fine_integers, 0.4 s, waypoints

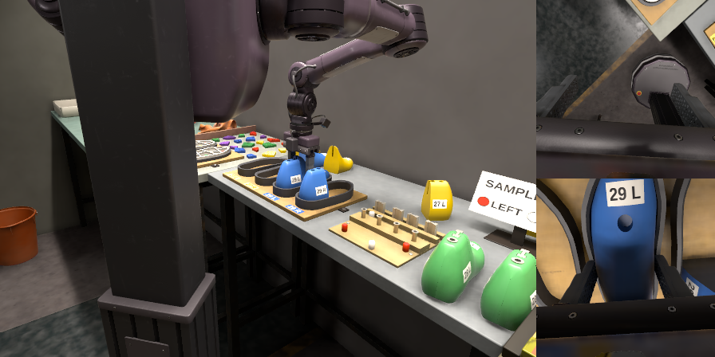R 452 -155 61, 0 0 -100, -65 -76 0, 66. L 482 358 329, 0 0 -100, 0 -100 0, 110. Base. Camera -569 -302 430, 91 22 -35, 23 -97 0
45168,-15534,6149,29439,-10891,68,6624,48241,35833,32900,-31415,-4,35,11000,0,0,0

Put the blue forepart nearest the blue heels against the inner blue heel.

45005,-15488,5456,29422,-10898,111,5645,48203,35831,32906,-31406,-6,15,11000,-3,11,-2
